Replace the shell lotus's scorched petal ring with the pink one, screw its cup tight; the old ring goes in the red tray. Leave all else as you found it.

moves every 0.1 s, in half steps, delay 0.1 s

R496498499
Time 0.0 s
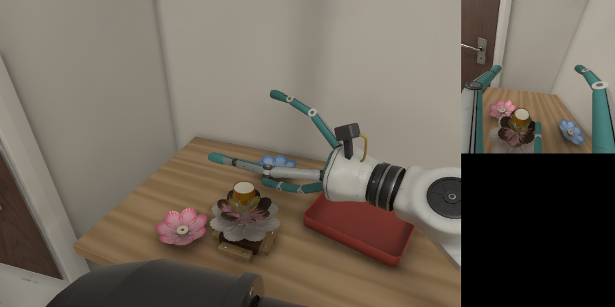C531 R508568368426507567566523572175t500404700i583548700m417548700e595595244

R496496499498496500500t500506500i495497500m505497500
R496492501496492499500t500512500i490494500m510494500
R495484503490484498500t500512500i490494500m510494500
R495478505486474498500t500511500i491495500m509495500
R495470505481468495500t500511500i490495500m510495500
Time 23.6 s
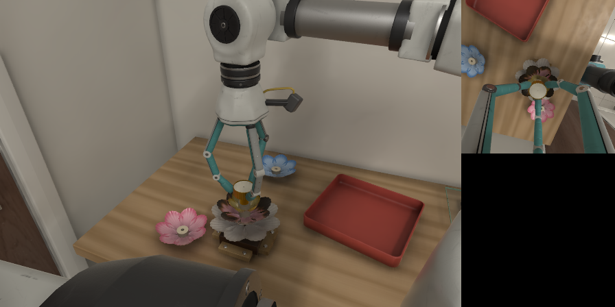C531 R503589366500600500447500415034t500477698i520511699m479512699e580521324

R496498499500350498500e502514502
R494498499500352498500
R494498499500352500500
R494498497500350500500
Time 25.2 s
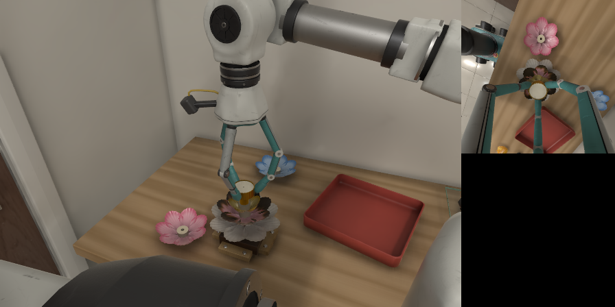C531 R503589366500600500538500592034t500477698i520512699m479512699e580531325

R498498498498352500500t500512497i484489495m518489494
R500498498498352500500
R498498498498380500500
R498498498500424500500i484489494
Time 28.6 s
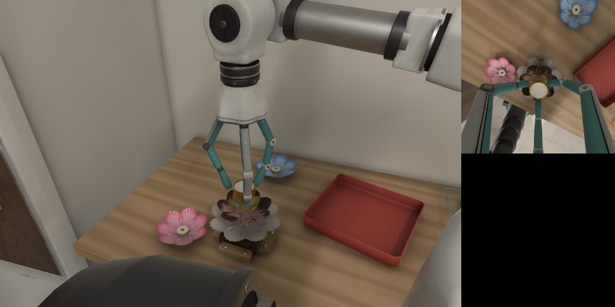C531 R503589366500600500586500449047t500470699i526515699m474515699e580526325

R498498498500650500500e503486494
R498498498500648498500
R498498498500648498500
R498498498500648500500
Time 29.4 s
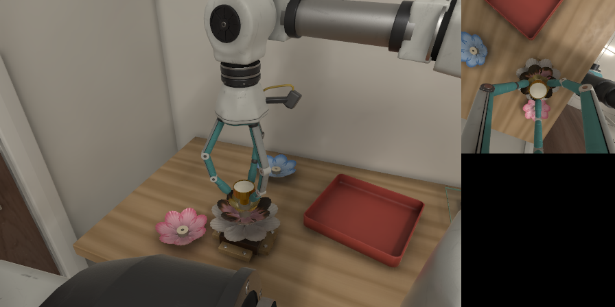C531 R503589366500600500442500419047t500470699i526515699m474515699e581521323

R498498498500648500500
R498498498500648500500e499478494
R496498497500638500500
R496498497500598500500
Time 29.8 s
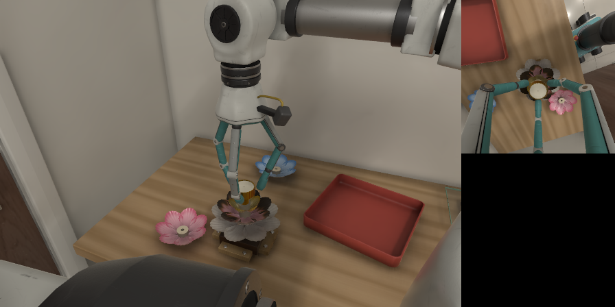C531 R503589366500600500401500487047t500470699i526515699m474515699e580518323

R498498498500554500500
hold
Rt500503500i498499500m502498500
Rt500508500i493496500m507496500
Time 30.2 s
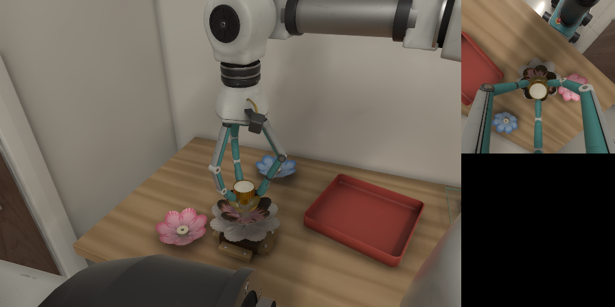C531 R503589366500600500405500530047t500470699i526515699m474515699e580516322

Rt500502500i497499500m503498500
Rt500509498i488493497m512493497
Rt500515495i481489493m521488493
Rt500517494i478487491m523487491
R498498500500490500500t500512496i483490494m519489493
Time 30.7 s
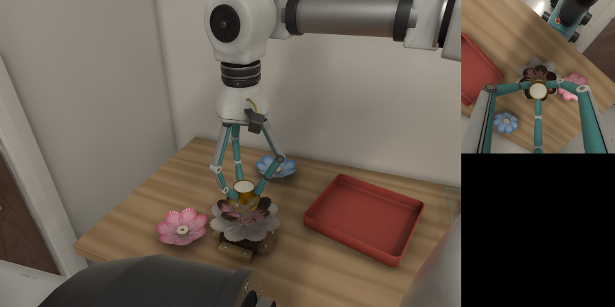C531 R503589366500600500405500530035t500477699i520512699m479512699e580516322

R496496499500450500500
R498496500500406500500
R498498500500372500500m518490494
R498498500500358500500
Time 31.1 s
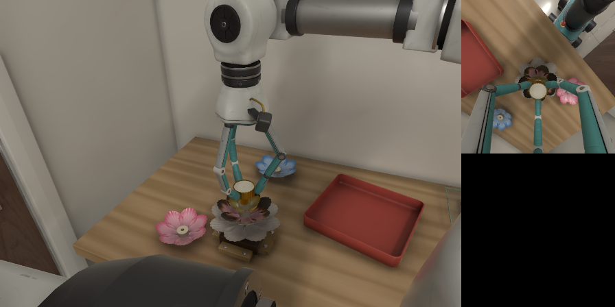C531 R503589366500600500400500510034t500477698i520511698m479512699e580517322

R496498499500354498500
R496496499500352498500e501518504
R496498499500350498500
R496498499500350500500
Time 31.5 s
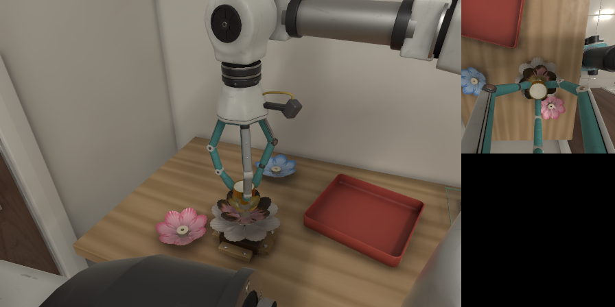C531 R503589366500600500423500436034t500477698i520511698m479512699e581520323

R494498499500350500500e502516502
R494498499500352500500
R494498499500352500500
R494498497500350500500
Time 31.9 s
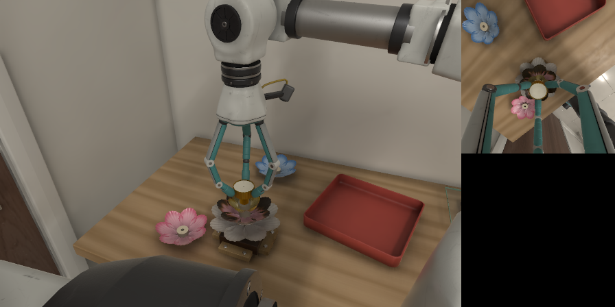C531 R503589366500600500496500400034t500477698i520511698m479512699e581523324

R496498497500350500500t500515496i480490493m521488492
R494498497500350498500t500517495i477488492m523487491
R494498497500350498500t500519494i475486490m526485489e502512500
R494498497500350500500
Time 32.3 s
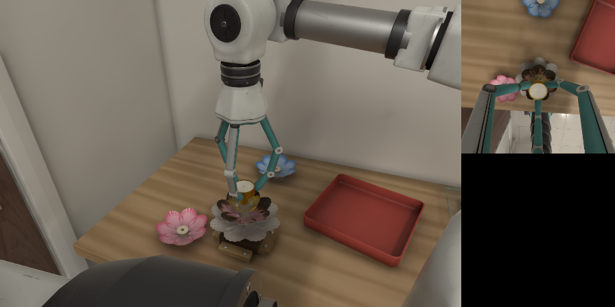C531 R503589366500600500571500429034t500477698i520512698m479512699e580526325

R496498497500352500500m526485490
R497498495500352500500
R498498498500352500500
R496496497500350500500t500511498i483490495m518489494
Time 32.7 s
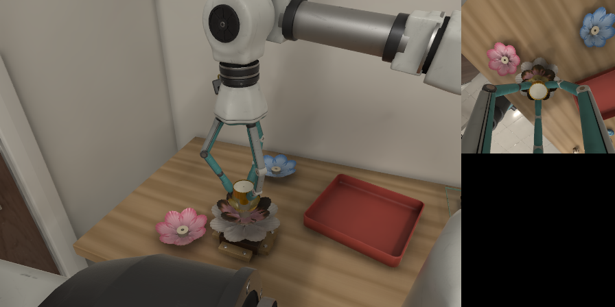C531 R503589366500600500600500504034t500477698i520512698m479512699e580528325

R498498498500350500500e504512499
R499498496500350500500
R499498496500350498500t500512497i483490494
R498498498498350498500
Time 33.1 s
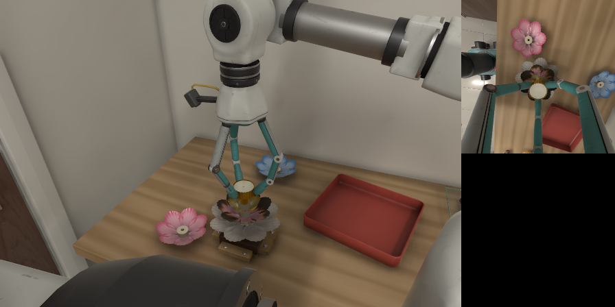C531 R503589366500600501564500576034t500477699i520512699m479512699e580530325

R498498498498352498500
R498498498498352500500
R500498498500352500500e505510497
R500498498500360500500
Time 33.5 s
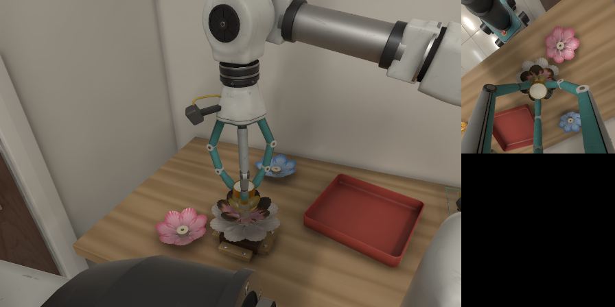C531 R503589366500600500487500599034t500477699i520512699m479512699e580532326

R498498498500400500500
hold
hold
hold
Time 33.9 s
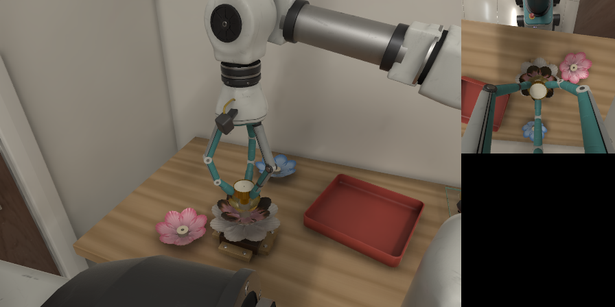C531 R503589366500600500432500573034t500477699i520512699m479512699e580533326

hold
Rt500511497i484490495m518491494
Rt500505499i492495498m509496498
Rt500499500i500501500m500500501
